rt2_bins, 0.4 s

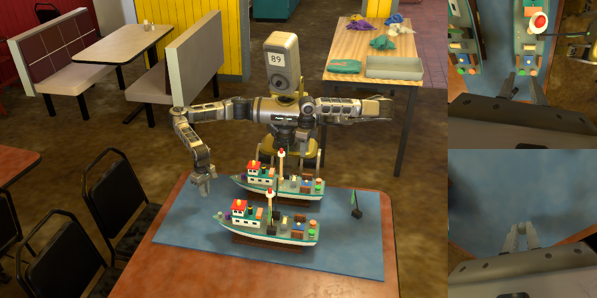R 439 -291 94, 1 0 -100, 92 -40 1, 16. L 328 118 285, 0 0 -100, -98 20 0, 31. Base. Camera 1723 229 1212, -80 -26 -55, -27 96 -6

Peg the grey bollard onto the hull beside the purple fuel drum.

0 74 171 149 126 129 139 255 139 168 121 128 128 182 184 128 128 128
